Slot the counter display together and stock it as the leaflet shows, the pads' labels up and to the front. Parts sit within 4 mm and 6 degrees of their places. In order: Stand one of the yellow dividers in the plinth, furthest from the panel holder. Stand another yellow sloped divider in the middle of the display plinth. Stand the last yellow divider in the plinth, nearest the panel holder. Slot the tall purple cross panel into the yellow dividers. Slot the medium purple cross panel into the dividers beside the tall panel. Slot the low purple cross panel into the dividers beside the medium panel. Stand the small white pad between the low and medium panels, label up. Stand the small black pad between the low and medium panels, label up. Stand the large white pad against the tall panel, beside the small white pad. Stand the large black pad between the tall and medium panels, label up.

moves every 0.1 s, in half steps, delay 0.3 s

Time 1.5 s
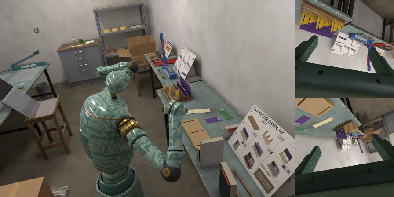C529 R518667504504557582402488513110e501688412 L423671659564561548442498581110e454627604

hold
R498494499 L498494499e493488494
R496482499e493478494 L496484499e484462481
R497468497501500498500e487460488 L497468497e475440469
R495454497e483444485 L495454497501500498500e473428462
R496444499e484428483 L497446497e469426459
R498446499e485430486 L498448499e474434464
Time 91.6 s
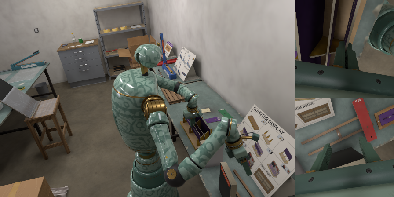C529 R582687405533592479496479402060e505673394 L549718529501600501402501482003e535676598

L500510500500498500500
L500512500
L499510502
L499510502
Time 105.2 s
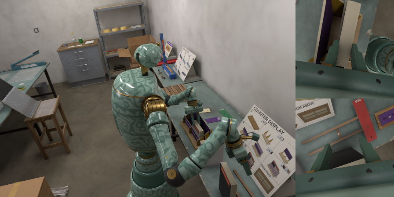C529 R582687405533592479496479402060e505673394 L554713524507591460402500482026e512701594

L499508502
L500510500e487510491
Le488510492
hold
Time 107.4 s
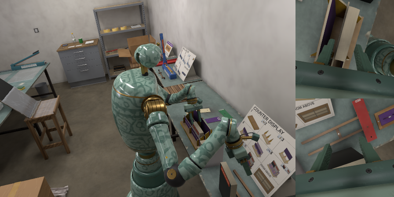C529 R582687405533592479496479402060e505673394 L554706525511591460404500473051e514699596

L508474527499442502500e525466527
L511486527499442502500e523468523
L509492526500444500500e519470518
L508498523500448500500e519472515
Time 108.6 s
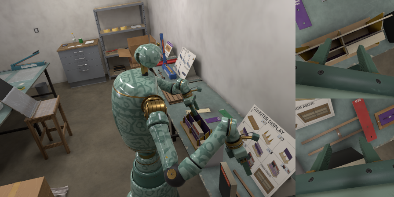C529 R582687405533592479496479402060e505673394 L558696537539591483460500408057e526683608

R499494502e492478490 L498496499e508478510
R499482502e482432470 L498484499e521432529
R497466501e476396464 L498466499e524392539
R497450501e480386469 L497452501e519374535
R499440502e487392476 L497440501e515372527
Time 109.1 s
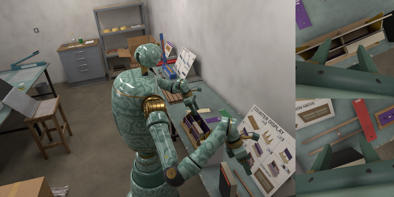C529 R582687405533592479496479402060e505672394 L558695537539591483460500408057e527681609

R501448503e492414487 L498448499e507396517
R502456501e493430493 L498454499e500414510
R500458500e495436494 L498458499e497424508
R500456500e495438494 L498456499499502502500e497424508
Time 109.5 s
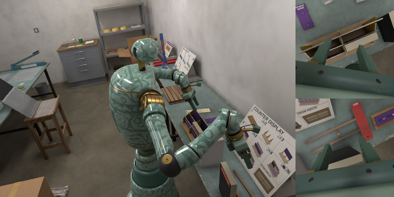C529 R582676405534592478496479402060e501649387 L558685537540590483460501408057e531657616

R499458502e495442497 L499460502e497426508
R499460502e495444497 L501462503e498426506
R500468500e497450498 L500468500e498430503
R500484500e496464499 L498482499e497448501
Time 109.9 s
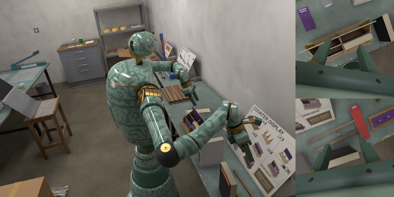C529 R582667405533592479496479402060e500632385 L558675537539591483460500409057e531636618

Le498470503
hold
hold
L500498500
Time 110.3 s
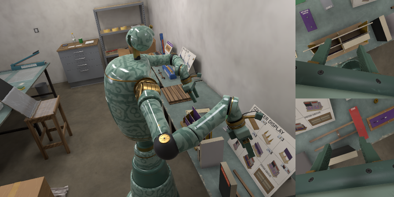C529 R582662405533592479496479402060e500625385 L558671537539591483460500409057e531626619

hold
B498498500
B493492500
B487485501
B482479501
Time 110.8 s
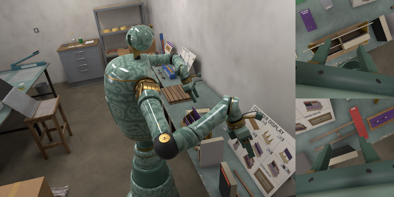C529 R582663405533592479496479402060e500624385 L558671537539591483460500409057e531625619

B478474501
B476471501
B475470501
B476472501
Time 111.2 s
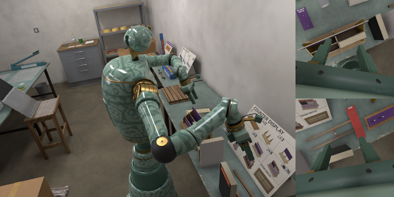C529 R578662397533592478496479402060e495624376 L553671530539591483460500408057e525625610

B479475501
B482479501
B487485501
B493493500
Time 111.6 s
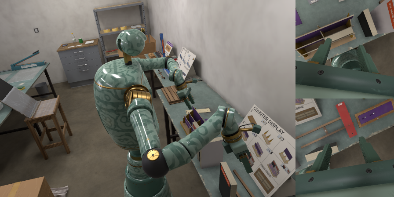C529 R570663384534592479497479402060e487624363 L545671516539591483460500408057e517625596

hold
hold
hold
hold
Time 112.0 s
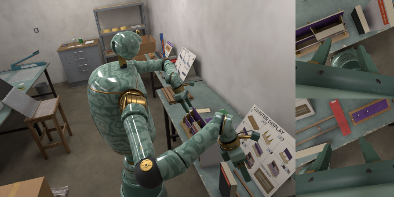C529 R566663378534592479497479402060e485624358 L542671510539591483460500408057e514625592

hold
hold
hold
E496501
